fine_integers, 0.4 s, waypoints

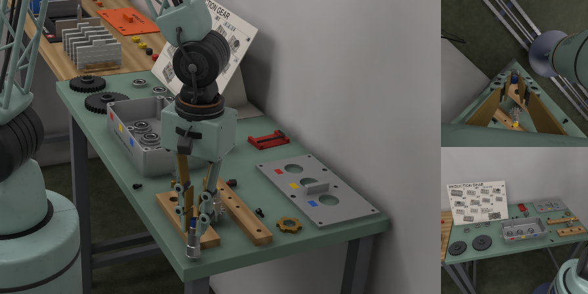R -241 -320 94, 0 0 -100, 77 64 0, 19. Base. Camera -1310 152 869, 80 -39 -46, -41 -91 5
-24103,-32020,9423,-13261,-28476,-54,1943,0,0,0

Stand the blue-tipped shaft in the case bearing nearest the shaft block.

-24104,-32024,10121,-13189,-28491,42,0,48,-1,1
